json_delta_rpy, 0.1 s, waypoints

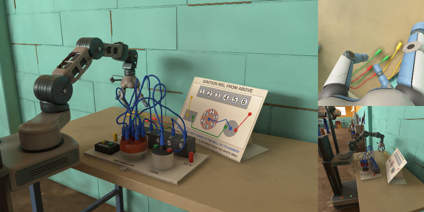R 688 174 90, -2 -1 -100, 100 -8 -2, 25, tips 0 -22 157, 124 0 138, 0 22 158, -124 0 138. Base. Camera -455 -994 529, 73 62 -27, 64 -77 -2

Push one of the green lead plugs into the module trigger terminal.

{"arm": {"position": {"x": 25.5, "y": -3.7, "z": -18.5}, "rotation": {"roll": 0.0, "pitch": -0.7, "yaw": 2.5}, "grip": 0.15, "thumb": {"thumb_x": 0.0, "thumb_y": 0.4, "thumb_z": 0.0}, "index": {"index_x": -0.3, "index_y": 0.0, "index_z": -0.1}, "middle": {"middle_x": 0.0, "middle_y": 0.2, "middle_z": -0.2}, "ring": {"ring_x": -0.3, "ring_y": 0.0, "ring_z": -0.3}}, "base": {"forward": 0.2, "left": 0.0, "turn_left": 0.0}}
